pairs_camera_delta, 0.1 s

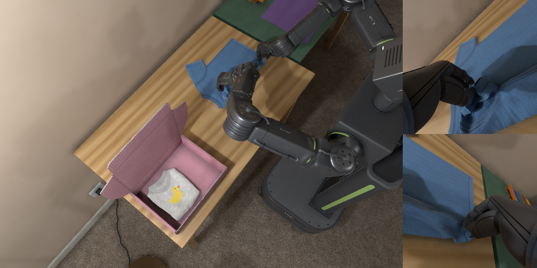R 276 -350 1330, 4 40 92, -46 -81 37, 0, tips 16 42 101, 17 49 106, 4 44 105, -10 41 103, -23 42 92. L 108 -211 1272, 4 41 91, 85 46 -25, 0, tips 16 -42 100, 19 -52 106, 4 -45 103, -10 -44 102, -24 -45 92. Base. Camera 1116, -4 -40 -92

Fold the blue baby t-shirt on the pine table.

R: position x=-1 y=-1 z=+1 rotation rx=+0.0 ry=+0.4 rz=+1.1 thumb thumb_x=+3 thumb_y=+29 thumb_z=-21 index index_x=-1 index_y=-25 index_z=-12 middle middle_x=+0 middle_y=-10 middle_z=-6 ring ring_x=+0 ring_y=+0 ring_z=+0 little little_x=+0 little_y=+0 little_z=+0 | L: position x=-4 y=-1 z=+6 rotation rx=+0.4 ry=-0.2 rz=-0.7 thumb thumb_x=+2 thumb_y=-24 thumb_z=-17 index index_x=-3 index_y=+24 index_z=-11 middle middle_x=+0 middle_y=+7 middle_z=-4 ring ring_x=+0 ring_y=+0 ring_z=+0 little little_x=+0 little_y=+0 little_z=+0 | base forward=+0 left=+0 turn_left=+0.0
